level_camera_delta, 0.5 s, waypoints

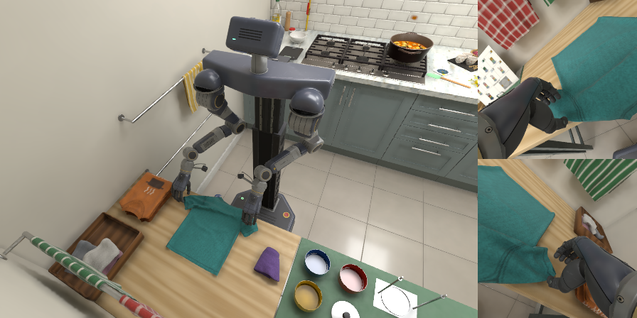R -351 1080 704, -7 99 -13, -43 -15 -89, 42, tips 15 18 124, 21 75 125, 4 75 125, -12 76 122, -28 78 109. L -15 1080 573, -6 99 -13, 44 14 89, 42, tips 15 -18 124, 21 -75 125, 4 -75 125, -12 -75 122, -28 -78 109. Base. Camera 1899, -4 75 66, 100 6 0

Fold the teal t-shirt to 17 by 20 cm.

R483387460507480496499t500500500i500500500m500500500r500500500l501499500 L507386438506520497501t500501500i500500500m500499500r500500500l500500500 B501499500
